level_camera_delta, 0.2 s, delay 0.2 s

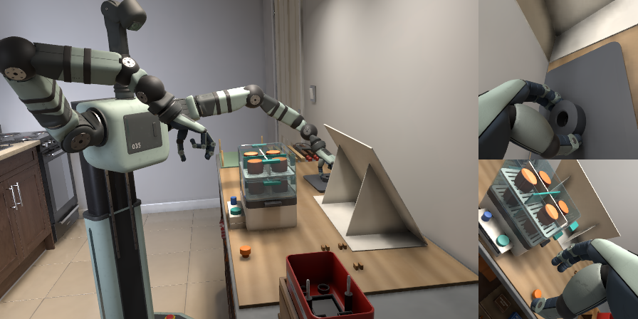R -126 203 921, 1 100 -2, 97 0 23, 49, tips 13 8 104, 20 70 105, 6 70 105, -9 33 55. L 331 426 1390, -1 100 -1, -72 0 69, 39, tips 13 -14 104, 20 -66 105, 5 -65 105, -8 -36 47. Base. Camera 462, -1 23 97, 100 6 0

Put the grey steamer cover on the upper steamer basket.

R499499500500500500501t500500500i500500500m500500500r500500500 L456431495500500500485t502479495i499511498m500511497r500500500 B500500500
